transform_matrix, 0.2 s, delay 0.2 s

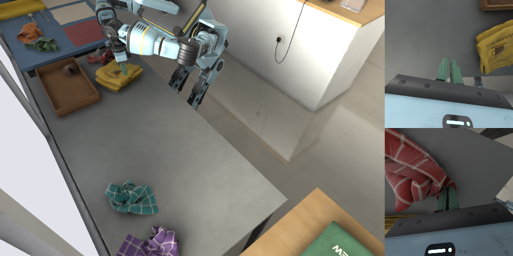R 343 -292 14, 1 -1 -100, -93 -37 -1, 3. L 541 141 221, 0 0 -100, -42 -91 0, 8. Base. Camera 1006 1057 954, -46 -46 -76, -71 71 0
right matrix: 0.370 -0.929 0.013 0.343 -0.929 -0.370 -0.011 -0.292 0.015 -0.008 -1.000 0.014; gripper: 0.003
left matrix: 0.907 -0.422 -0.002 0.541 -0.422 -0.907 -0.002 0.141 -0.001 0.003 -1.000 0.221; gripper: 0.008
base: 0.000 0.000 0.000

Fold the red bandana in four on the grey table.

right matrix: 0.370 -0.929 0.000 0.342 -0.929 -0.370 -0.016 -0.293 0.015 0.006 -1.000 0.024; gripper: 0.034
left matrix: 0.907 -0.422 -0.002 0.541 -0.422 -0.907 -0.002 0.141 -0.001 0.003 -1.000 0.222; gripper: 0.009
